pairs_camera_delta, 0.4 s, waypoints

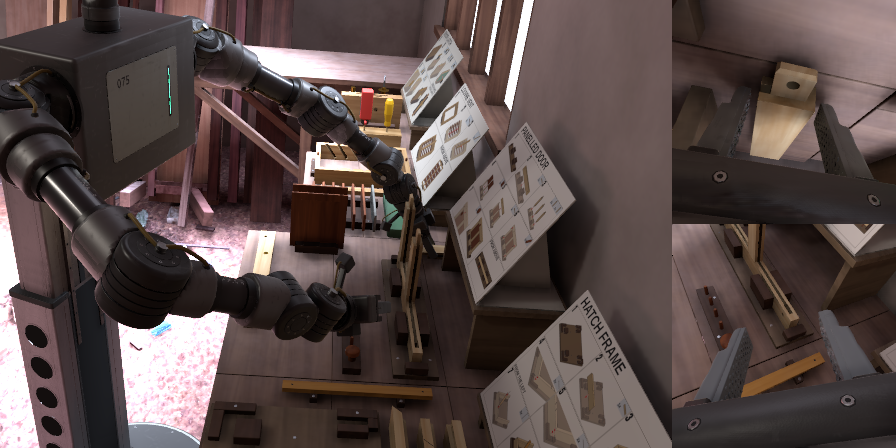R 63 158 1307, 45 7 89, 89 -10 -45, 56. L 269 68 1963, 46 78 42, 2 -48 87, 54. Base. Camera 1015, 7 -87 -49

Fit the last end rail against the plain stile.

R: position x=+0 y=+0 z=+0 rotation rx=-0.6 ry=+0.2 rz=-0.6 | L: position x=+1 y=+5 z=+3 rotation rx=+0.1 ry=+0.0 rz=-0.2 | base forward=+0 left=+0 turn_left=+0.0
